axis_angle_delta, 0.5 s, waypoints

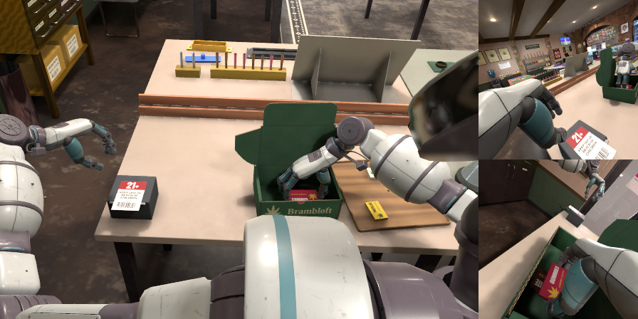R 732 47 821, 2 0 -100, -6 100 0, 81, tips 22 8 153, 30 109 154, 6 110 154. L 692 613 975, 15 -45 -88, -85 39 -34, 32, tips 21 -32 153, 30 -84 155, 6 -84 154. Base. Camera -138 244 1686, 76 0 -65, 2 -100 3

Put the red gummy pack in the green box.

right position: 0.0 0.0 -0.5; rotation: -0.21 -0.96 0.16 0.1; gripper: 6.6; thumb: 0.0 1.1 0.0; index: 0.0 -0.7 0.0; middle: 0.0 -0.4 0.0
left position: 0.0 0.0 0.0; thumb: 0.0 0.1 0.0; index: 0.0 0.0 -0.1; middle: 0.0 0.0 0.0
base: 0.0 0.0 0.0
